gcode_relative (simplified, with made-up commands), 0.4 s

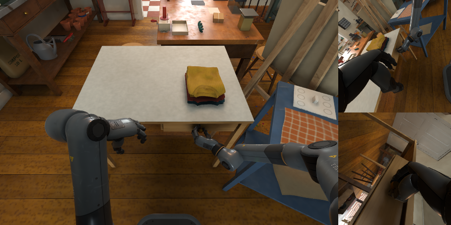R 579 -166 664, 98 0 -20, 0 100 1, 15, tips 17 28 123, 25 61 124, 6 58 123, -13 54 119. L 382 126 902, -1 0 -100, -62 79 1, 58, tips 16 -10 124, 27 -84 125, 6 -84 125, -16 -84 121. Base. Head 0 52. Camera 147 -1 1389, 60 0 -80, 0 -100 0

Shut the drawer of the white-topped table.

T1 G91 G1 X-7.7 Y0.8 Z-1.1 A-0.3 B-0.4 C0.4 S0.1
T1 M100 (index) 0.9 1.4 1.5
T2 G91 G1 X2.3 Y-1.0 Z-3.5 A0.1 B0.7 C-0.1 S58.1
